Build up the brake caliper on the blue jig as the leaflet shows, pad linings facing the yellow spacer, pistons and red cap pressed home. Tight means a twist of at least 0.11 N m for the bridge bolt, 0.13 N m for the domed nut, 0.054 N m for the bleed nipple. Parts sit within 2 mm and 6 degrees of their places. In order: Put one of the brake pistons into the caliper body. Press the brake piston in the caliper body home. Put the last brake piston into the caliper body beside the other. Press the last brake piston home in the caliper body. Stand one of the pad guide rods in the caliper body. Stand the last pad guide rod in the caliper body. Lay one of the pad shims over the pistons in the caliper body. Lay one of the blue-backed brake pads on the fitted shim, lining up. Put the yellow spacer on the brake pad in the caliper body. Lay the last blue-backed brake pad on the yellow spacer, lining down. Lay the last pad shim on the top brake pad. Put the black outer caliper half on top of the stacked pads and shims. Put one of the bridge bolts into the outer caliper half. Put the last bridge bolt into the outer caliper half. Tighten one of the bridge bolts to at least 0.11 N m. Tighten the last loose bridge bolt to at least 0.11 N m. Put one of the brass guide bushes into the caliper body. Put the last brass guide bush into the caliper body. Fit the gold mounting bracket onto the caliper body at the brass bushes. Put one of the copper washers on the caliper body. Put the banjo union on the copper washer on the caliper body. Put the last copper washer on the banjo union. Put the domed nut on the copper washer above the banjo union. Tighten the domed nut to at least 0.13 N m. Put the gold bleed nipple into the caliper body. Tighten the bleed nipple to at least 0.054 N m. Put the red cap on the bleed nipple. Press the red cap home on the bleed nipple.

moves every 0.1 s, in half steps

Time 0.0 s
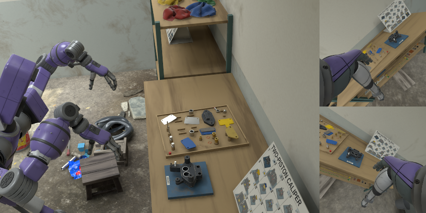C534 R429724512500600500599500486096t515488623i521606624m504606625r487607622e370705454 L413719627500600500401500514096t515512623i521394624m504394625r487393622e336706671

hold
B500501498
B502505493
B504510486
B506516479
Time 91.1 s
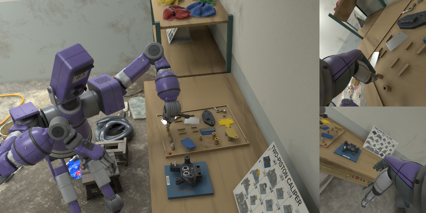C534 R424732500500600500599500486096t515488623i521606624m504606625r487607622e335716486 L488785634474596509494508400000t515463625i516445626m506457575r490460566e478692655

Lt500495500
Lt500496498i500505498m500500499
Lt501493497i501508497m500500497r500500497
L500498500
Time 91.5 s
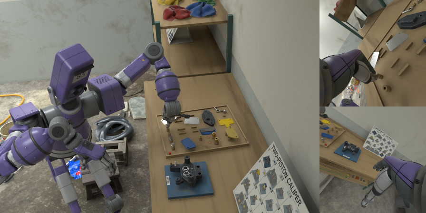C534 R424732500500600500599500486096t515488623i521606624m504606625r487607622e335716486 L489785634474596509494508400000t515463624i516446626m506457573r490460564e478692655

L500488500t501491498i502509498m500500497r500500497
L500478500t501492498m500500497r500500497
L500468500
L500466500i501509497m500500497r500500497
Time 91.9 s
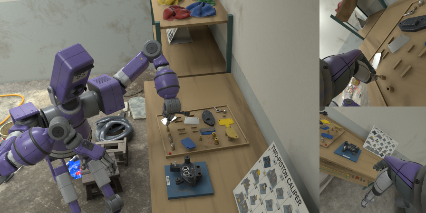C534 R424732500500600500599500486096t515488623i521606624m504606625r487607622e335716486 L489780634474596509494508400000t515463625i517447626m506457569r490460561e476690656

L500472500
L500484498t501493498i500505498m500500497r500499499
Lt502493498m500499499
L502498500i500503499
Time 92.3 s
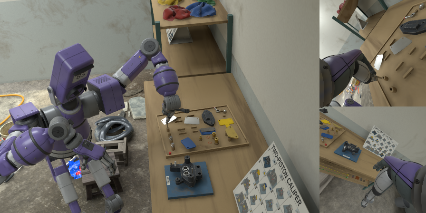C534 R424732500500600500599500486096t515488623i521606624m504606625r487607622e335716486 L489777634474596509494508400000t514465625i517449625m506456567r490459559e474687656

Lm500500501r500499501
hold
hold
L504496481500508500500
L510490461500518500500e516504480
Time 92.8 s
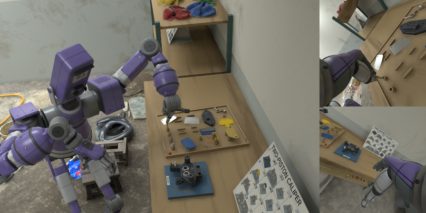C534 R424732500500600500599500486096t515488623i521606624m504606625r487607622e335716486 L489777632474596509493508401000t514465625i517449625m506456568r490458560e475687655

L518484433500530500500e525496457
L525482417500538500500e526482431
L527480404500544500500e527482422
L527480402500546498500e523488425
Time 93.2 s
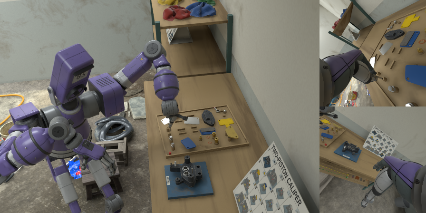C534 R424732500500600500599500486096t515488623i521606624m504606625r487607622e335716486 L494774617478596516468508406000t514465625i517449625m506456568r490458560e480685643

L527478402498546498500e518490429
L525478404498544500500t503491498
L527478404498544500500t503490497
L527480404498544498500t503489497i500504499m500500499r500500499e505494437
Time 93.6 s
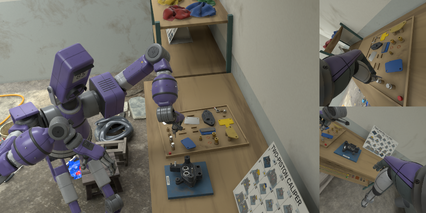C534 R424732500500600500599500486096t515488623i521606624m504606625r487607622e335716486 L499769597484596522439508421000t515465625i517449625m506456568r490458560e483683627

L525478406498544498500t503489497e501496443
L525478406498544498500m500499498r500500498e498494446
L527478406498546500500e503506453
L527480406500546500500e507512459
